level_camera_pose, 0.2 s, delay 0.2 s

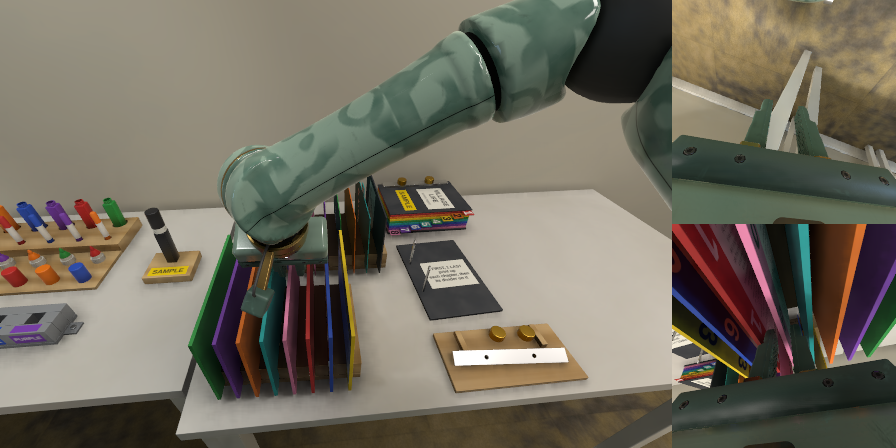R -69 330 321, -3 91 42, -100 0 -7, 17. L -189 675 84, 18 96 24, -97 21 -13, 28. Base. Head -12 37. Camera 1337, 0 61 80, 100 0 0
R483583330497591542400500493017 L453669271518596524403521487028 B500500500 E500500

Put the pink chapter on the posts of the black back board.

R482584331497591542400500493017
